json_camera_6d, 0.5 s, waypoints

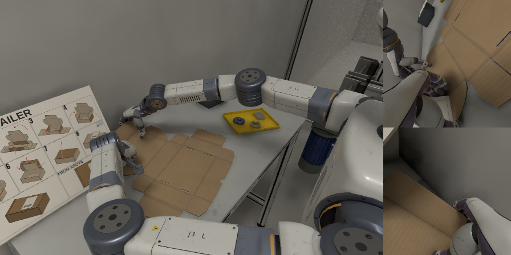R -237 19 1077, -10 80 59, -89 -34 31, 70, tips 15 5 124, 21 89 125, 4 89 125, -12 90 121, -28 91 109. L -239 136 917, -36 66 66, -43 51 -74, 62, tips 15 -9 125, 21 -88 125, 4 -84 125, -13 -85 121, -28 -87 109. Base. Camera 675, 7 -82 -57
{"right": {"position": [-0.237, 0.019, 1.077], "rotation": [-0.446, 0.494, -0.746, -0.889, -0.342, 0.305], "gripper": 0.070, "thumb": [0.015, 0.005, 0.124], "index": [0.021, 0.089, 0.125], "middle": [0.004, 0.089, 0.125], "ring": [-0.012, 0.090, 0.121], "little": [-0.028, 0.091, 0.109]}, "left": {"position": [-0.239, 0.136, 0.917], "rotation": [0.828, 0.551, -0.101, -0.430, 0.510, -0.745], "gripper": 0.062, "thumb": [0.015, -0.009, 0.125], "index": [0.021, -0.088, 0.125], "middle": [0.004, -0.084, 0.125], "ring": [-0.013, -0.085, 0.121], "little": [-0.028, -0.087, 0.109]}, "base": [0.000, 0.000, 0.000]}

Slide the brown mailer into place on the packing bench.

{"right": {"position": [-0.240, 0.020, 1.079], "rotation": [-0.447, 0.495, -0.746, -0.889, -0.341, 0.307], "gripper": 0.070, "thumb": [0.015, 0.004, 0.124], "index": [0.021, 0.089, 0.125], "middle": [0.004, 0.089, 0.125], "ring": [-0.012, 0.089, 0.121], "little": [-0.028, 0.091, 0.109]}, "left": {"position": [-0.244, 0.143, 0.919], "rotation": [0.828, 0.551, -0.102, -0.424, 0.497, -0.757], "gripper": 0.046, "thumb": [0.015, -0.009, 0.125], "index": [0.021, -0.076, 0.125], "middle": [0.004, -0.084, 0.125], "ring": [-0.013, -0.085, 0.121], "little": [-0.028, -0.087, 0.109]}, "base": [0.000, 0.000, 0.000]}
